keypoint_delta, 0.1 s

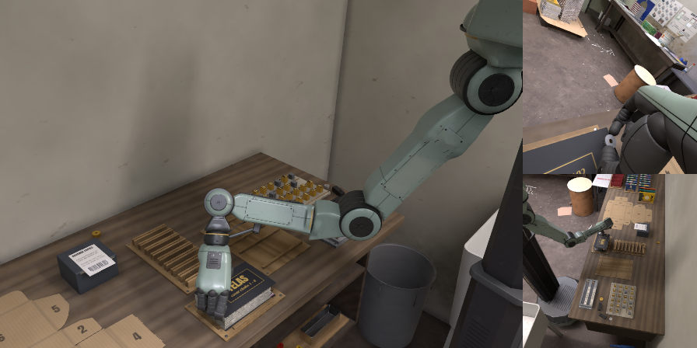R -70 850 852, 0 100 0, -6 0 -100, 8, tips 22 37 129, 24 75 131, 8 53 89, -13 49 79. Base. Camera 899, 2 48 88, 100 -3 0

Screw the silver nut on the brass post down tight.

R500500500500500496501500505t500498500i500497500m500499500r500500499 B500500500
